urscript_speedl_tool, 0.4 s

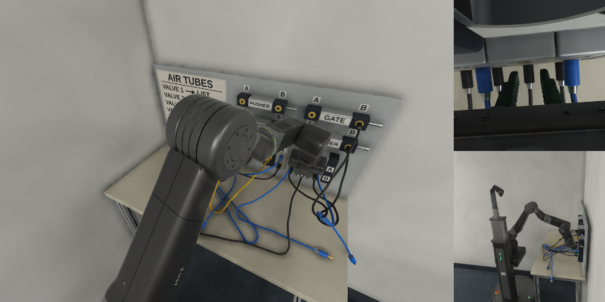R 283 507 529, 18 91 36, 89 0 -45, 30. Base. Head -63 37. Camera 1417, 0 60 80, 100 0 0

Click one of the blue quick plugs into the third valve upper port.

speedl(in_tool([-0.022, 0.001, -0.051, 0.00, 0.00, 0.00]), a=5)
rq_move(185)
set_base([0.000, 0.001, -0.001])
set_head([0.00, 0.00])
